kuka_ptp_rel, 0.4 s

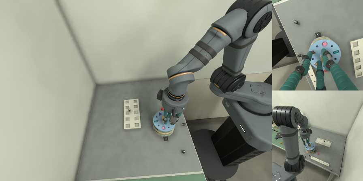R joints 26 -46 10 123 -15 54 71, 465 27 121, 1 0 -100, 90 44 1, 31. Torso joints 747. Base. Camera 597 338 711, 3 -67 -74, -100 5 -9

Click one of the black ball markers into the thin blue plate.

PTP_REL {A1 -9.55, A2 -5.18, A3 1.85, A4 6.37, A5 2.62, A6 -9.74, A7 15.76}
GRIP(29.9)
